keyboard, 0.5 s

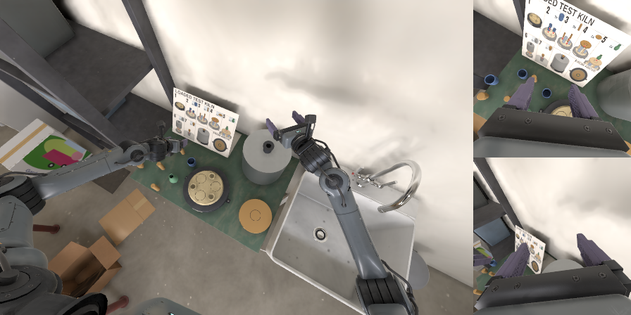R 164 575 408, -31 32 90, 95 0 32, 94. L -276 780 433, 9 78 62, 99 0 -14, 68. Base. Head 20 66. Camera 1096, 0 91 41, 100 0 0

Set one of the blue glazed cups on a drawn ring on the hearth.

R> a1 f10 L> f10
